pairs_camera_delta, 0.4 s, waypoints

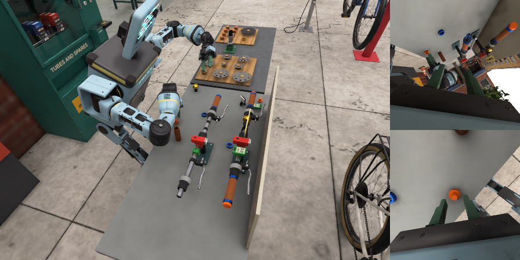R -122 -78 1393, 7 69 73, -88 38 -27, 39. L 72 -391 1419, -4 96 -29, 61 -20 -76, 49. Base. Camera 987, -6 -69 -72

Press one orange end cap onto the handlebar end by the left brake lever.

R: position x=+3 y=+17 z=+15 | L: position x=+0 y=+0 z=+0 | base forward=+0 left=+0 turn_left=+0.0
